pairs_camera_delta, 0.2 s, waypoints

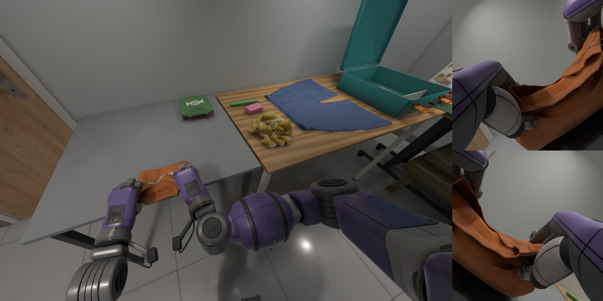R -141 89 494, -33 -1 94, -36 -92 -14, 3, tips 16 39 124, 24 57 125, 4 58 125, -13 53 122. L -260 124 464, -17 -6 98, 10 99 8, 3, tips 14 -40 123, 18 -59 126, 4 -57 125, -12 -52 121. Base. Head -11 47. Camera 1283, 0 -68 -73

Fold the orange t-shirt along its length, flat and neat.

R: position x=-4 y=-17 z=-8 rotation rx=-4.5 ry=+1.1 rz=-1.0 grip=-3 thumb thumb_x=+3 thumb_y=+29 thumb_z=-15 index index_x=-4 index_y=-18 index_z=-8 middle middle_x=+1 middle_y=-10 middle_z=-4 ring ring_x=+0 ring_y=-1 ring_z=+0 | L: position x=-3 y=-17 z=-9 rotation rx=-4.5 ry=+1.1 rz=-1.0 grip=-3 thumb thumb_x=+5 thumb_y=-28 thumb_z=-14 index index_x=+1 index_y=+20 index_z=-8 middle middle_x=+1 middle_y=+10 middle_z=-5 ring ring_x=+0 ring_y=+1 ring_z=+0 | base forward=+0 left=+0 turn_left=+0.0 | head pan=+0.1 tilt=+0.0
